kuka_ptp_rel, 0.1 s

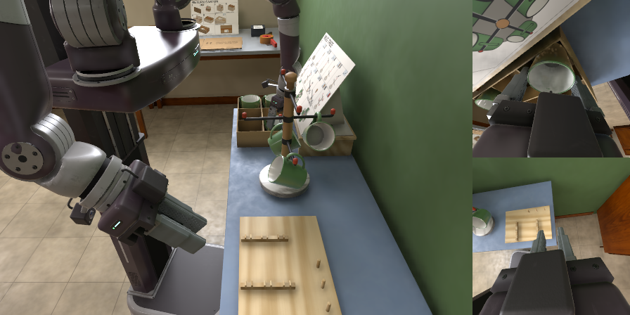R joints 71 25 40 105 -95 -45 13, 312 -439 352, 68 17 -71, 25 -97 1, 26. L joints 26 74 25 74 -40 16 -21, 352 378 92, -18 11 -98, -56 -83 0, 86. Torso joints 930. Base. Camera 446 -699 686, -20 79 -58, 97 22 -4

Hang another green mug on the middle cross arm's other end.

L: GRIP(60.0)
